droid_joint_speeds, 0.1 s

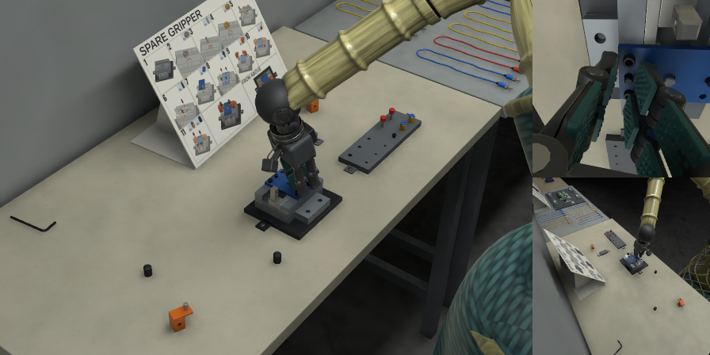R joints 133 33 29 109 -69 -67 -26, 698 -303 86, -7 -28 -96, 97 -24 0, 17. Torso joints 612. Base. Camera -110 747 1164, 51 -59 -63, -75 -66 0

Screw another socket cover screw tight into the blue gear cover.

[0.10, 0.21, 0.05, 0.29, -0.71, 0.29, -1.61, 0.85, -0.021, 0.000, 0.000, 0.00]
